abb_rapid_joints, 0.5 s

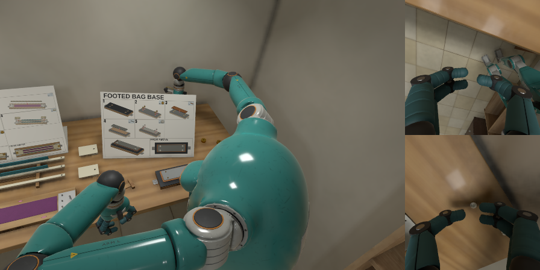R joints 59 77 -58 61 -88 76 -104, 486 -568 831, 0 -1 -100, 18 -98 1, 22, tips 0 -20 130, 12 19 131, -12 19 131. L joints 92 68 -89 132 -97 73 -36, 339 177 880, 0 0 -100, -50 -87 0, 14, tips 0 16 129, 12 -15 131, -12 -15 131. Torso joints 469. Base. Camera 20 503 1700, 20 -72 -66, -92 -37 14
T_ROB_R: MoveAbsJ [59.1,77.1,-58.0,61.1,-87.8,75.7,-103.6], vmax, fine, tool0;
T_ROB_R: g_MoveTo 21.9;
T_ROB_R: Set_thumb [0.0,-20.2,129.6];
T_ROB_R: Set_index [11.5,19.0,130.9];
T_ROB_R: Set_middle [-11.5,18.8,130.8];
T_ROB_L: MoveAbsJ [91.6,68.1,-88.6,131.5,-97.0,72.6,-36.0], vmax, fine, tool0;
T_ROB_L: g_MoveTo 13.9;
T_ROB_L: Set_thumb [0.0,15.9,129.5];
T_ROB_L: Set_index [11.5,-15.2,130.8];
T_ROB_L: Set_middle [-11.5,-14.9,130.8];
Set_torso [468.5];
Set_base [0.0,0.0,0.0];

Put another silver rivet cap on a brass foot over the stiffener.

T_ROB_R: MoveAbsJ [58.5,76.6,-58.2,60.7,-88.0,74.8,-103.7], vmax, fine, tool0;
T_ROB_R: g_MoveTo 21.8;
T_ROB_R: Set_thumb [0.0,-20.5,129.5];
T_ROB_R: Set_index [11.5,19.1,130.9];
T_ROB_R: Set_middle [-11.5,18.9,130.7];
T_ROB_L: g_MoveTo 14.1;
T_ROB_L: Set_thumb [0.0,16.4,130.0];
T_ROB_L: Set_index [11.5,-15.4,130.7];
T_ROB_L: Set_middle [-11.5,-15.0,130.7];
